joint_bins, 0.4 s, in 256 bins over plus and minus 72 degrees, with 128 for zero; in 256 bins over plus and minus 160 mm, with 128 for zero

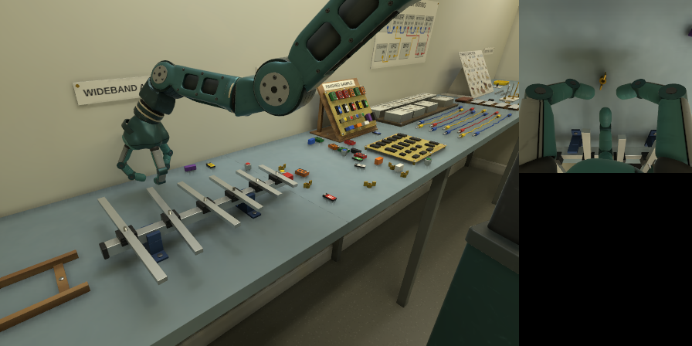R joints -39 37 59 26 -65 137, 478 384 47, -1 0 -100, -22 -98 1, 34, tips 0 -25 137, 22 13 137, -21 12 137. Torso joints 755. Base. Camera -196 384 368, 83 -34 -44, -38 -92 0

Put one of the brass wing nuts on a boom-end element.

128 130 122 128 131 126 59 128 128 128 128 128 128 128 128 128 128 128 128 128
